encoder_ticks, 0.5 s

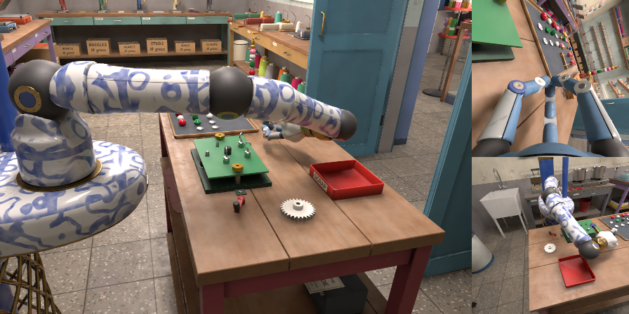R joints 19 86 51 47 14 88 -55, 583 208 913, -40 87 -29, 72 50 48, 0, tips 0 -8 146, 8 5 146, -6 3 146. Torso joints 543. Base. Camera 219 -740 1300, 25 87 -44, 96 -27 2
2262,3028,2628,2581,2206,3046,1423,0,0,-8,146,8,5,146,-6,3,146,543,0,0,2048

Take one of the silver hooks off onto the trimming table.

2256,3046,2623,2568,2202,3046,1412,0,-1,-2,143,3,0,143,-3,0,144,543,0,0,2048
